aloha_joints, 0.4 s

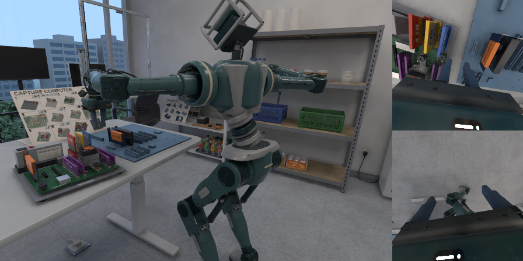R joints 93 134 -78 131 -82 102 -118, 141 -498 188, 1 1 -100, -91 -42 -1, 110. L joints 88 91 -85 102 91 -93 23, 364 502 144, 0 0 -100, 21 -98 0, 28. Torso joints 312. Base. Camera -645 826 413, 72 -64 -28, -66 -75 3
[1.529, 1.584, -1.481, 1.773, 1.581, -1.615, 0.405, 0.25, 1.631, 2.347, -1.363, 2.283, -1.429, 1.775, -2.056, 1.00, 0.312, 0.000, 0.000, 0.000]

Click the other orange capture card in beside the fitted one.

[1.499, 1.427, -1.480, 1.832, 1.571, -1.588, 0.642, 0.25, 1.632, 2.349, -1.369, 2.285, -1.433, 1.771, -2.057, 1.00, 0.313, 0.000, 0.000, 0.000]
